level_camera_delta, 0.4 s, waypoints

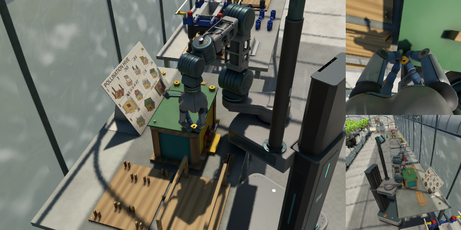R 20 854 999, 0 100 0, 81 0 59, 22, tips 0 -20 159, 21 0 159, 0 21 159, -20 0 160. Base. Camera 1061, -4 62 78, 100 7 0

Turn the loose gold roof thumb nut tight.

R500502501500508500483t500520487i470500481m500470482r531500480 B500500500
